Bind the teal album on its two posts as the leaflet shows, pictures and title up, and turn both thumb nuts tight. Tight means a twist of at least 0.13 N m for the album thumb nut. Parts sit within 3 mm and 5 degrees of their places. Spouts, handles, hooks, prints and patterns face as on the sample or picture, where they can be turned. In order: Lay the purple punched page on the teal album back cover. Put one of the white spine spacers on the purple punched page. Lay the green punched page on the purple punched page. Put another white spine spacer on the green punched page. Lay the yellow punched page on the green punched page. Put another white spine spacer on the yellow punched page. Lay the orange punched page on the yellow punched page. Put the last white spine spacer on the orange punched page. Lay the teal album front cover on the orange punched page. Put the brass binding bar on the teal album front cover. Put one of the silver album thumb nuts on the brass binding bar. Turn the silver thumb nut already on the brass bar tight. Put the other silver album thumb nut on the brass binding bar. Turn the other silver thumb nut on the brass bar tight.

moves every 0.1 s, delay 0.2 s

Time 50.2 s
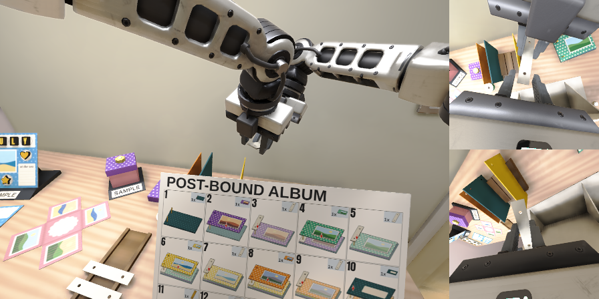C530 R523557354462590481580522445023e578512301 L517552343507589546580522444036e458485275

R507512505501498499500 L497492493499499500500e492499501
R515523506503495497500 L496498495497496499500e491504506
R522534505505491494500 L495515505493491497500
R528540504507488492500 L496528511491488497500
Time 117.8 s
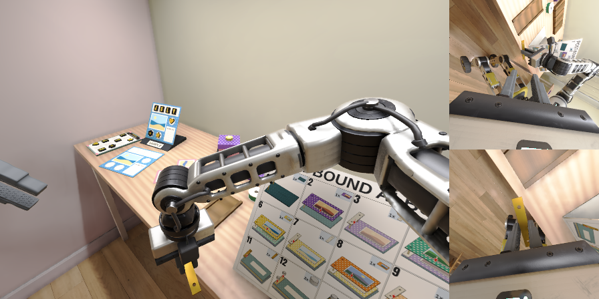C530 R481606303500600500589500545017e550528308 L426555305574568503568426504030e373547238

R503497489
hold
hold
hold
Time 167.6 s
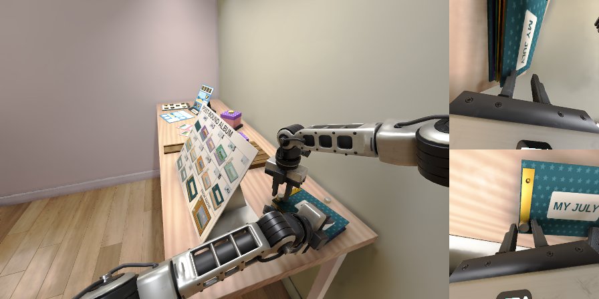C530 R546610363500600500581500441029e581533304 L568606333578546542541411522030e460585279

R500500500500447500500
R500500501500446500500
R501501501500447500500
R501500500500447500500
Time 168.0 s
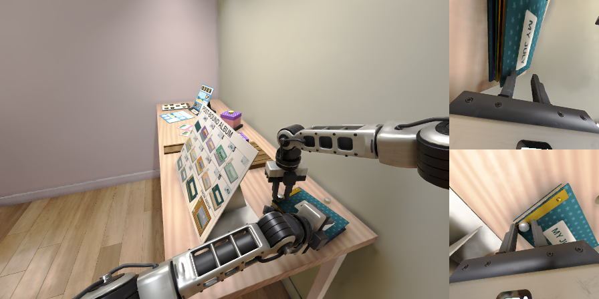C530 R546610363500600500599500517029e582533304 L568607333578546542541411522030e460585278

R500500500500446500500
R500501500499446500500
R500500500499447500500
R500500500500447500500
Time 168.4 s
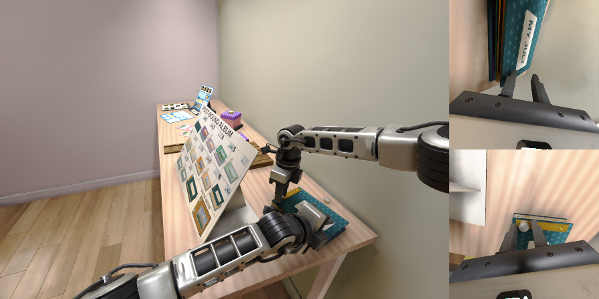C530 R546610363500600501556499583029e582535304 L568607333578546542541411522030e460585278

R500500500500447500500
R500501500500446500500
R500501501500446500500e500500501
R500500500500447500500
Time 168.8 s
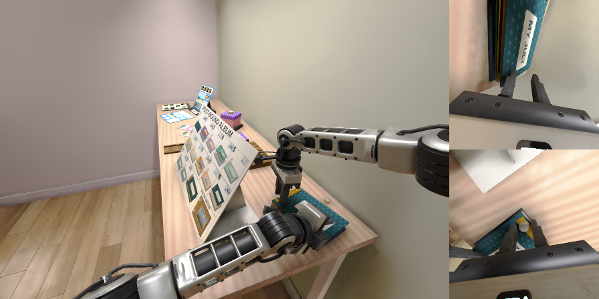C530 R546610363500600500480500598029e583537304 L568607333578546542541411522030e460585278

R500500500500447500500
R500500500499446500500
R500500500499446500500
R500500500500450500500
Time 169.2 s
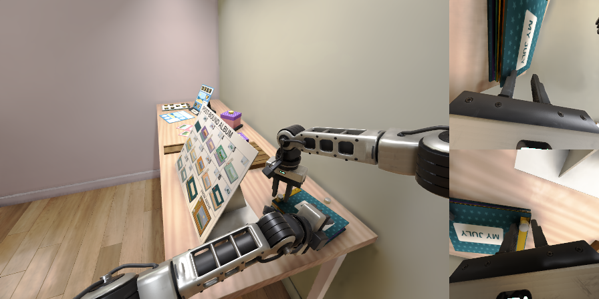C530 R546611363500600501416500554029e583537304 L568607333578546542541411522030e460585278

R501501500500469500500
R500501500500493500486
R500500501500522500500
R500500501500544500500e499495501
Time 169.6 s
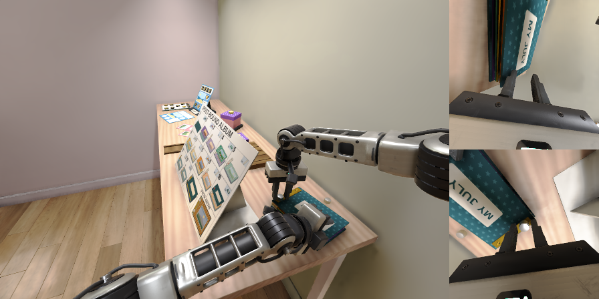C530 R546610363500600500401500490029e584538303 L568607333578546542541411522030e460585278

R500500500500553500500
R500500500500555500500
R500500500500556500500
R500500500500556500500
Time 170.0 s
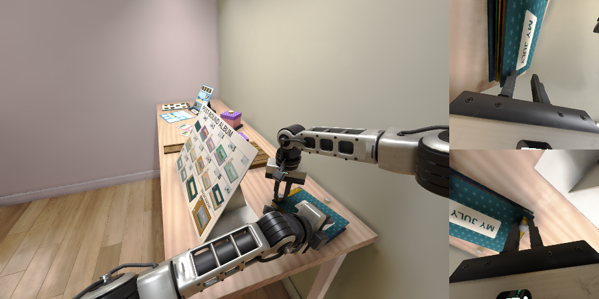C530 R546610363500600500409500541019e583537304 L568606333578546542540411521030e460585279

R500500501500555500500
R500500500500555500500
R500500500500556500500
R500500500500552500500e498495501
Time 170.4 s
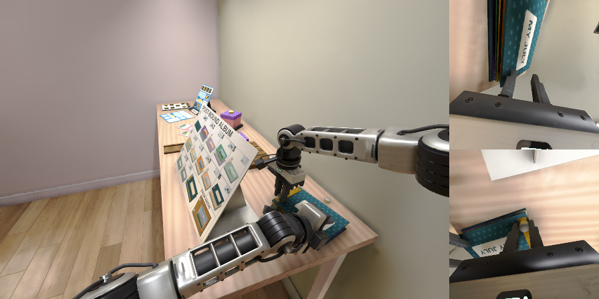C530 R546610363500600500469500595019e583537304 L568606333578546542540411522030e460585279

R500500500500533500500
hold
hold
hold
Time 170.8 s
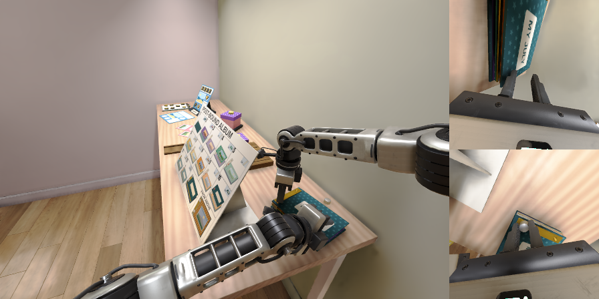C530 R546611363500600500536500593019e582536304 L568607332578546542541411522030e460585278

R500500500500522500500
R500500500500544500500
R500500500500552500500
R500500500500552500500
